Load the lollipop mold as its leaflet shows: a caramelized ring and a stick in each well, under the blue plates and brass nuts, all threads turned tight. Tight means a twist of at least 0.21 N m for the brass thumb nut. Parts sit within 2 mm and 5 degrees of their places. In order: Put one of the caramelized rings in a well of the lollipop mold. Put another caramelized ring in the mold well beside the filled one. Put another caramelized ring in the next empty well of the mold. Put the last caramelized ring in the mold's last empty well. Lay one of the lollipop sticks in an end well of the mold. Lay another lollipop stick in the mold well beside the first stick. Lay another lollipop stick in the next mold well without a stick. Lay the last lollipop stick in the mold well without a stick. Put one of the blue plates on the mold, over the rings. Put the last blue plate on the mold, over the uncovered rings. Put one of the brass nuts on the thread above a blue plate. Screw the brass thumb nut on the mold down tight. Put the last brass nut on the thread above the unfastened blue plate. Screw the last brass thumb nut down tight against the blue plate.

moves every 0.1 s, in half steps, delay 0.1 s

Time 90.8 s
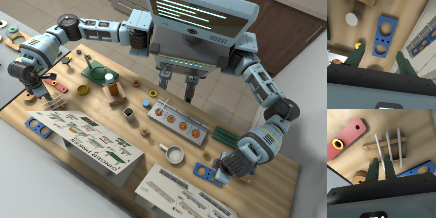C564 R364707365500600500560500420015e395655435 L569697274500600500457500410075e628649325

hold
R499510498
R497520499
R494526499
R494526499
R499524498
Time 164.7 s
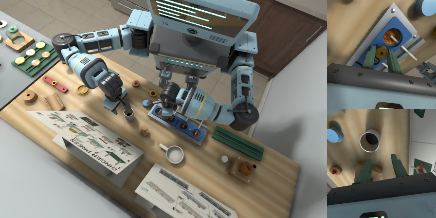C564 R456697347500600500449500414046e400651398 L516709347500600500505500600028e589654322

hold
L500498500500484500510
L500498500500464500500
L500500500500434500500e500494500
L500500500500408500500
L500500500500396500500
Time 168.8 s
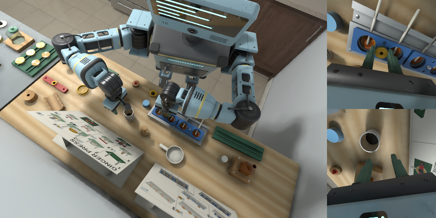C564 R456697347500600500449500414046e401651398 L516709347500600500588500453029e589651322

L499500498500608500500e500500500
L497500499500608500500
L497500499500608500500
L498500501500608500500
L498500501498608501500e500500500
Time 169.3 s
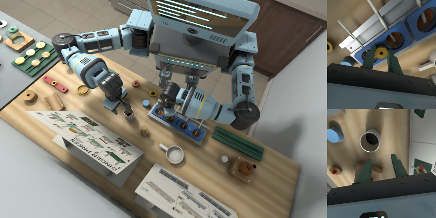C564 R456697347500600500449500414046e401651398 L516709347500600500509500400029e589652322

L498500501498608501500
L498500501499608498500
L498500501497608499500e500496500
L498500501500608500500
L498500501500608500500
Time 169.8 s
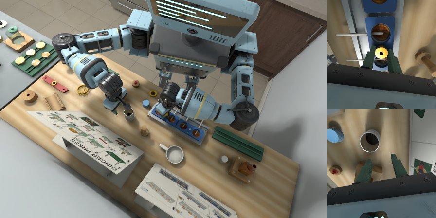C564 R456697347500600500449500414046e401651398 L516709347500600500421500438029e589652322

L498500501500608500500
L498500501500608500500
L498500501500608500500e500498500
L498500501500608500500
L500500500500608500500
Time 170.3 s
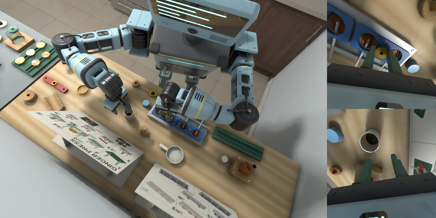C564 R456697347500600500449500414046e401651398 L516709347500600500405500532029e589653322

L500500500499608498500
L500500500499608498500e496498500
L500500500499606498500
L500500500500588500500
L500500500500564500500
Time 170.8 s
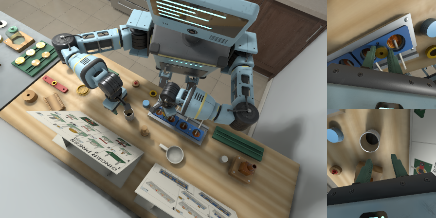C564 R456697347500600500449500414046e400651398 L516709347500600500475500597029e589654322

L500500500500534500500
L500500500500512500500
hold
hold
L500500500500484500510
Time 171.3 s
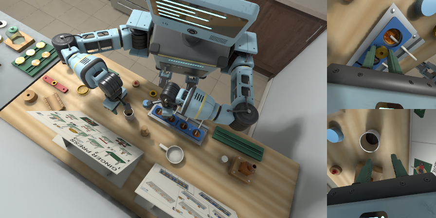C564 R456697347500600500449500414046e401651398 L516709347500600500505500600029e589654322

L500500500500464500509e498492501
L500500500500436500500
L500500500500412500500
L500502500500400500500
L500500500500398500500e500494500
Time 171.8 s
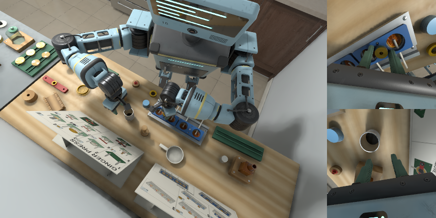C564 R456697347500600500449500414046e401651398 L516709347500600500462500593038e589654322

L500500500500398500500
L500500500500398500500
L500500500500398500500
L500500500500398500500e500494500
L500500500500398500500
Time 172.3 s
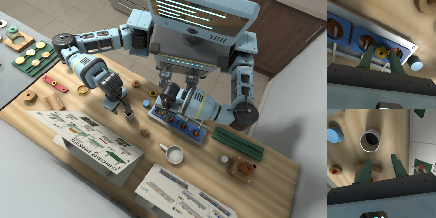C564 R456697347500600500449500414046e401651398 L516709347500600500403500524038e589653322

L500500500500398500500
L500500500500398500500
L500500500500396500500e500494500
L500500500500396500500
L500498500498398501500
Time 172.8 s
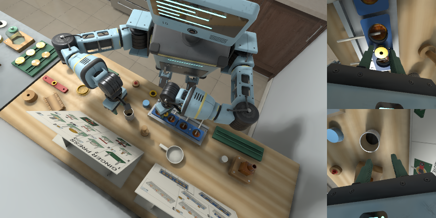C564 R456697347500600500449500414046e401651398 L516709347500600500424500435038e589653322

L500500500500398500500
L500500500501398502500e504496500
L500500500501398502500
L500500500500398500500
L500500500500398500500e500494500
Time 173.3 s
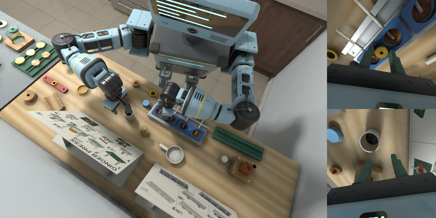C564 R456697347500600500449500414046e401651398 L516709347500600500508500400038e589652322

L500500500500400500500
L500500500500416500500
L500500500500440500462
L500500500500482500500
L500500500500522500500
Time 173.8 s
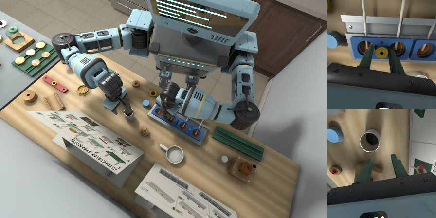C564 R456697347500600500449500414046e401651398 L516709347500600500577500436030e589651322

L500500500500560500500
L500500500500586500500e500496500
L500500500500598500500
L500500500500600500500
L500500500500600500500
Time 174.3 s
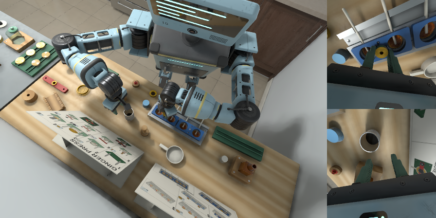C564 R456697347500600500449500414046e401651398 L516709347500600500532500405028e589651322

L500500500500600500500
L500500500499600498500e500496500
L500500500499600498500
L500500500499600498500
L500500500500600500500
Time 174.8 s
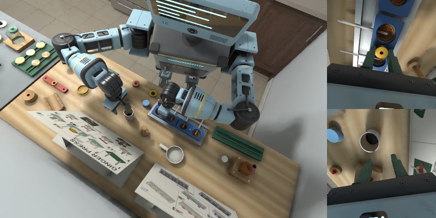C564 R456697347500600500449500414046e401651398 L516709347500600500444500417028e589652322

L500500500500600500500
L500500500500600500500e500498500
L500500500500600500500
L500500500499596498500
L500500500499582498500
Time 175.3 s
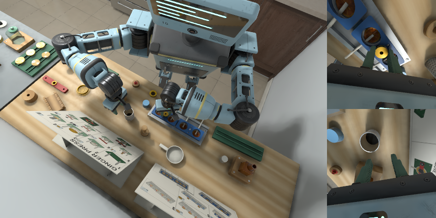C564 R456697347500600500449500414046e401651398 L516709347500600500400500495028e589653322

L499500498500564500500
L499500498500546500500
L499500498500534500500e500494500
L499500498500530500500
L499500498500528500500
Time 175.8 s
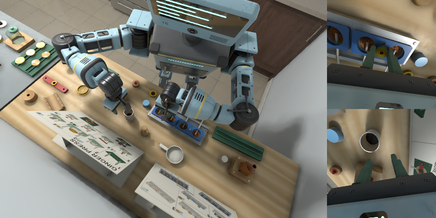C564 R456697347500600500449500414046e401651398 L516709347500600500412500548028e589653322

L499500498500528500500
L499500498500528500500
L499500498500528500500
L499500498500528500500
L499500498498526501500
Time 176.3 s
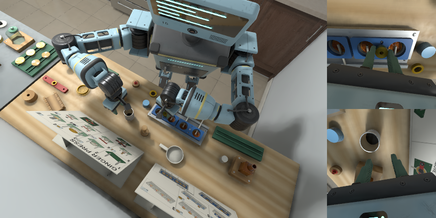C564 R456697347500600500449500414046e401651398 L516709347500600500428500570028e589654322

L499500498498526501500
L499500498500528500500
L500500500499528498500
L501500502499520498500
L501500502500514500500
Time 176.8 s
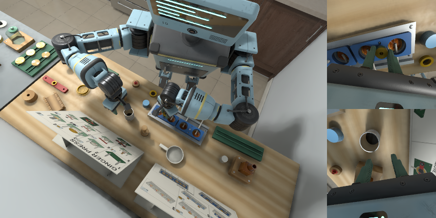C564 R456697347500600500449500414046e400651398 L516709347500600500448500585028e589654322

L500500500500498500500
hold
hold
hold
hold
L500500500500512500500
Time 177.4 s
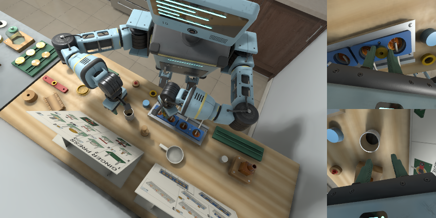C564 R456697347500600500449500414046e401651398 L516709347500600500450500587028e589654322

L500500500500522500500
L500500500500518500500
hold
L500500500500504500500
hold
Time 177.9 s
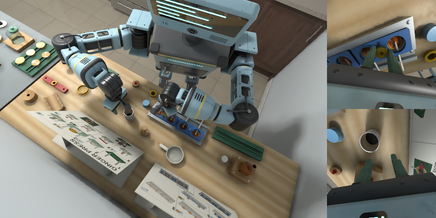C564 R456697347500600500449500414046e401651398 L516709347500600500458500591028e589654322

R500498500 L500500500500502500516
R497484502
R487468506
R461460518500498500500
R437460531500496500500 L500498500
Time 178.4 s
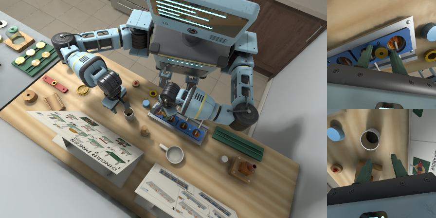C564 R455693348500600500449500414046e400650399 L516709347500600500459500591044e589654322

R410472545500496500500 L500486500
R394488553500496500500 L503472501
R386496556500496500500 L511454498500496500500
R385498557501496502500 L527444494500492500500
R385500557501496502500 L562456486500486500500
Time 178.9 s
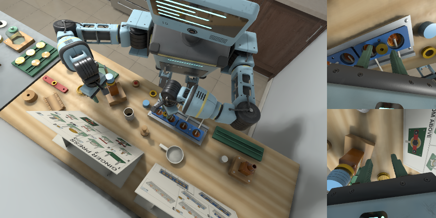C564 R431687360500600500452500412046e395651424 L517704347499600500458500591044e590651322

R385500557500496500500 L598474478500482500500e599484496
R386500556501496502500 L614490474500480500500e620490502
R386498556501496502500 L617496475502480499500
R384500556501496502500e513512554 L618502472501478497500
R385500557500494500500e512510545 L618502472501478497500
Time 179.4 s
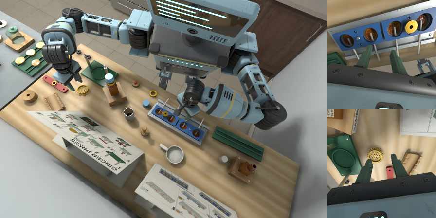C564 R400687375500600500455500411046e398654448 L541697342499600500445500583044e616648322

R389500564e511512540 L617500475502480499500
R397498573499496503500e515504538 L617498475500480500500
R411502588501496502500e521490551 L619502474499478498500
R427502601501496502500e530470566 L619500474501478497500
R449502613501496502500e542450577 L617500475502480499500
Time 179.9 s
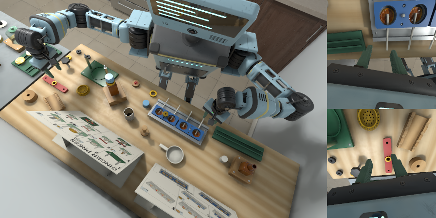C564 R372687394501600500458501409046e402655460 L572697335499600500429500571044e650650336

R472500623501494502500e553458583 L614502477500480500500
R490500625e557480582 L600500479499482498500
R500512623498496501500e560500578 L581498482499486498500
R504540614500496500500e559510569 L557500485501490497500
R504564599502496499500e557514559 L537502491502494499500
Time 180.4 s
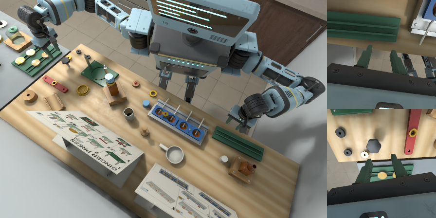C564 R365688426499600500462500407046e415647482 L600697329499600500418500558044e672652357

R504578569502496499500e538518537 L518500495
R503580538500496500500e524522523 L506500498
R501564513e507518507
R499544503e501512502
R500522500
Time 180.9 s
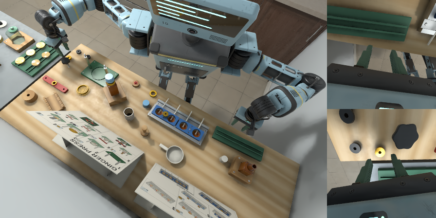C564 R366707442500600500465500406046e424652491 L605697328500600500417500555044e674652362

hold
hold
hold
R504510502
R507522503
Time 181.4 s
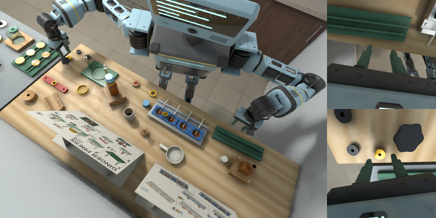C564 R366710442500600500465500406046e424653491 L605697328500600500417500555044e674652361

R507530503
R504534502
R503528501
R500520500
R500510500e500508500
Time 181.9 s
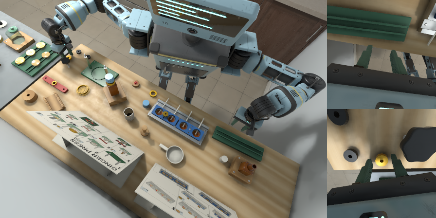C564 R367717443500600500465500406046e425654492 L605697328500600500417500556044e674652361

Re500508500
hold
hold
R500500500502500499460
R500500500502500499460
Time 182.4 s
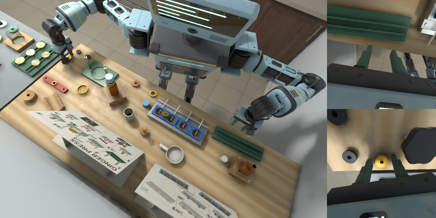C564 R367718443500600500465500406046e425655492 L605697328500600500417500555044e674652361

R500500500500500500460
R500500500500500500471
R500498500
R500484500500498500500
R499468498500496500500
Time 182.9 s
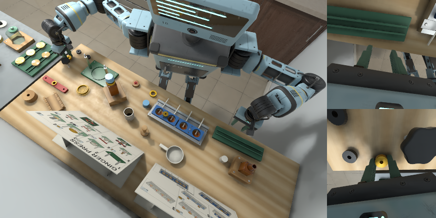C564 R367718443500600501465501406029e425655491 L605697328500600500417500555044e674652361

R500444496500488500500e500488500
R500422488500478500500e494484494
R497404469500470500500e482476483
R495400444500462500500e469472470
R493418414500460500500e449482450
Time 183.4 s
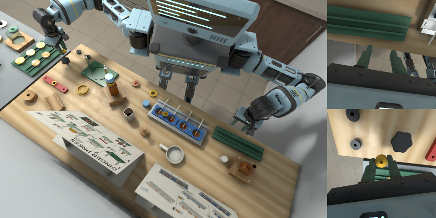C564 R367698438500600501483500401029e423651490 L605697328500600500417500555044e674652361

R493444393499460498500e443476437
R493472378499460498500e440474425
R500492374500460500500e441490419
R515500374500458500500e447508420
R533502377500458500500
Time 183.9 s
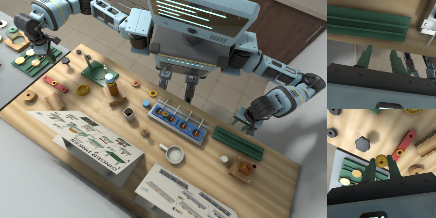C564 R366688408500600501521501402029e409645473 L605697328500600500417500555044e674652361

R554500385500460500500
R572500394498460501500
R589500410497460499500
R599500420499460498500
R606500428500460500500
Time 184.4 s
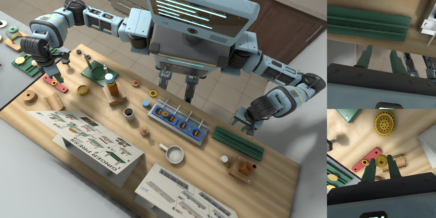C564 R384688380500600500556500417029e400648455 L605697328500600500417500556044e674652361

R608500428500458500500
R609498430499458498500
R608500431501460497500
R608500431501460497500
R608500431500460500500e496516393
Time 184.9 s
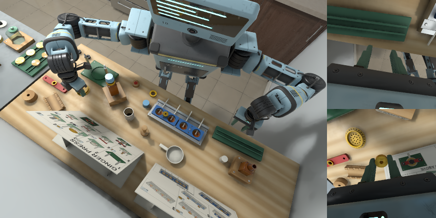C564 R413688362500600501583501444029e395653435 L605697328500600500417500555044e674652361

R612500433500460500500
R613498439499460498500
R618500446499458498500
R620500454499458498500e531504390
R623500462500460500500e537488395
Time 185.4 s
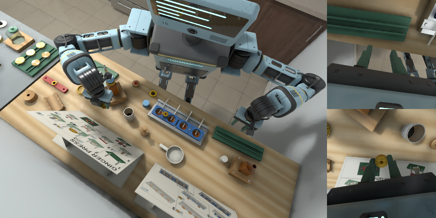C564 R443688345500600501598500479029e398657405 L605697328500600500417500555044e674652361

R623498469500460500500e543476401
R624498475499460498500e553466404
R625500480499460498500e561472406
R626500481499460498500e571480407
R627502483502458499500e583488407
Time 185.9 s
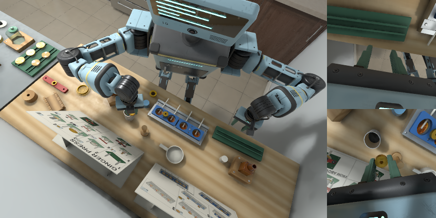C564 R477688338500600500599500517029e411651378 L605697328500600500417500555044e674652361

R627500480500458500500
R628500482499460498500
R627500483499460498500
R627502483499460498500
R626506481500460500500
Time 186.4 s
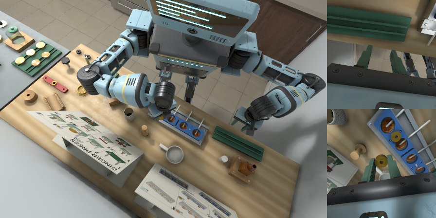C564 R511688333500600501585500553029e437650356 L605697328500600500417500555044e674652361

R626512481500460500500e615492457
R621524482499460498500e610502468
R611540484499460498500
R585560488499464498500
R554568492497470499500
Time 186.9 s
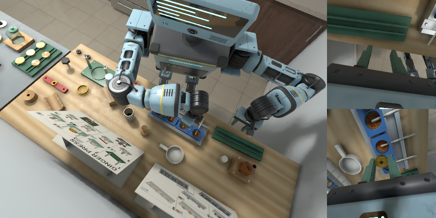C564 R543695329499600501560499580029e467651345 L605697328500600500417500555044e674652361

R525560494499480498500
R505542497499490498500
R497522499
hold
hold
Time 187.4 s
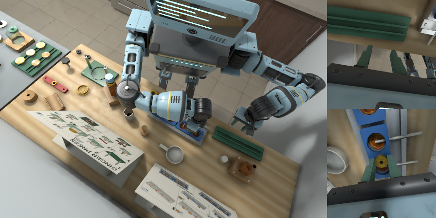C564 R548707328500600500550500587029e474657344 L605697328500600500417500556044e674652361

R499500498
R497500495
R497502495
R498504497
R499504498
R500504500
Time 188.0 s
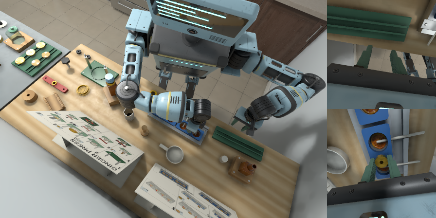C564 R547707327500600500550500587029e473658344 L605697328500600500417500555044e674652361

R500504500
R500506500
hold
R500500500
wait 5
R500500500500516500500
R500500500500536500500
R500502500500566500500
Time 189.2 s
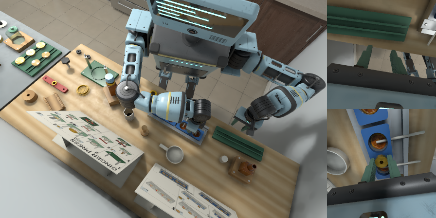C564 R547707327500600500553500585028e473658344 L605697328500600500417500555044e674652361

R500502500500592500500
R500502500500604500500
R500502500500606500500
R500502500500608500500
R500502500498608501500
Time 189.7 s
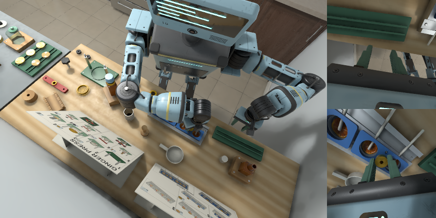C564 R547707327500600501598500520028e473659344 L605697328500600500417500555044e674652361

R500502500498608501500
R500502500499608498500
R500502500499608498500
R500502500500606500500
R500502500500608500500
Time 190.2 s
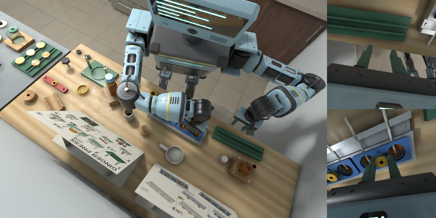C564 R547707327500600500570500429028e473660344 L605697328500600500417500555044e674652361

R500502500500608500500
R500502500500608500500
R500502500499608498500
R500502500499608498500
R500502500500608500500
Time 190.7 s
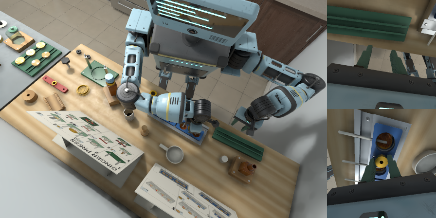C564 R547707327500600500479501402028e474661345 L605697328500600500417500555044e674652361

R500502500500608500500
R501502502500608500500
R499502503500608500500
R501502502500606500500
R501502502500606500500
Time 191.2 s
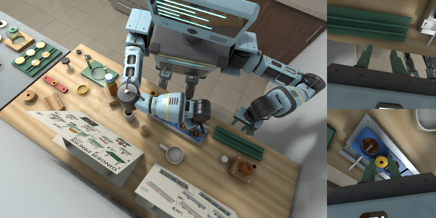C564 R547708327500600500406500465028e474663345 L605697328500600500417500555044e674652361

R501502502500608500500
R501502502500608500500
R501502502500608500500
R501500502500608500500
R501500502499604498500
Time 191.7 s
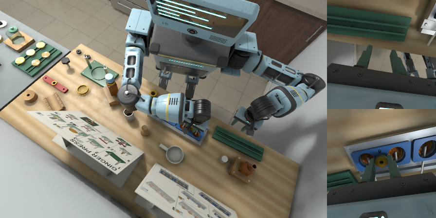C564 R547708327500600500419500559028e474665345 L605697328500600500417500555044e674652361

R501500502499586498500
R501500502500564500500
R501500502500536500500
hold
hold
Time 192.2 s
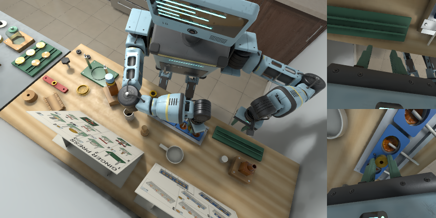C564 R547708327500600500475500597028e475667345 L605697328500600500417500555044e674652361

R501500502500484500510
R501500502500464500500
R500500500500432500500
R500500500500406500500
R500500500500396500500
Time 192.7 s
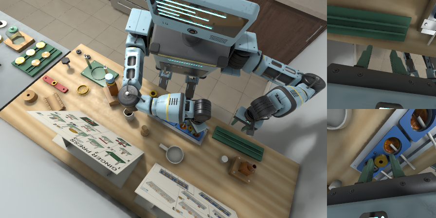C564 R547708327500600500451500587038e475666345 L605697328500600500417500555044e674652361

R500500500500394500500
R499500498500392500500
R499500498500392500500
R500500500500392500500
R500500500500392500500
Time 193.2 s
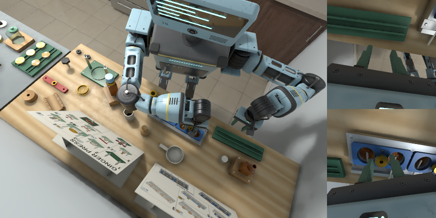C564 R547708327500600500400500508038e474664345 L605697328500600500417500555044e674652361

R500500500500392500500
R500500500500394500500
R500500500501394502500
R500500500501392502500
R500500500500392500500
